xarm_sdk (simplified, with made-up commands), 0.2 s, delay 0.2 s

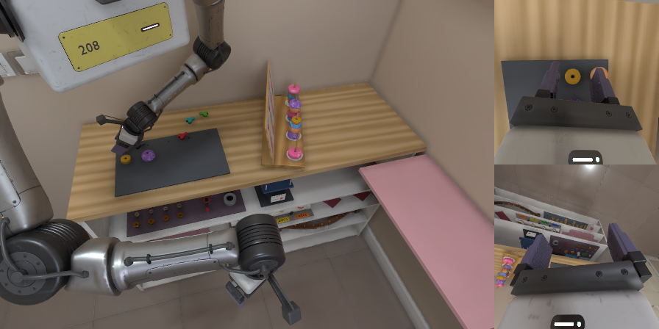R 506 -43 1081, 0 0 -100, 0 -100 0, 94. L -209 -33 938, -41 -53 -74, -79 61 0, 51. Base. Camera 630 -195 1679, -46 45 -76, 69 73 1
right.set_servo_cartesian([506.0, -43.1, 1081.5, 180.0, 0.0, 0.0])
right.set_gripper_position(850)
left.set_servo_cartesian([-208.5, -32.9, 937.6, 179.9, -42.0, -127.6])
left.set_gripper_position(463)
base.move(0.0, 0.0, 0.0)

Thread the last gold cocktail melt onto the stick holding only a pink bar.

right.set_servo_cartesian([506.4, -42.7, 1081.4, 180.0, 0.0, 0.0])
left.set_servo_cartesian([-212.4, -38.3, 930.2, 179.9, -42.0, -127.6])
left.set_gripper_position(459)
base.move(-0.1, -0.1, 0.0)
